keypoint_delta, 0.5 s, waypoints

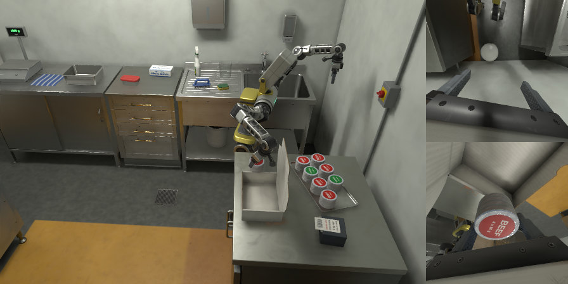R 238 1135 1377, -19 89 41, -75 14 -65, 82. L 822 946 2044, 0 100 0, 31 0 95, 110. Base. Camera 1308, 0 59 81, 100 0 0

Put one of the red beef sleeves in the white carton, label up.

R480514482499530453504503458 L500500501499500500499500500 B500500500
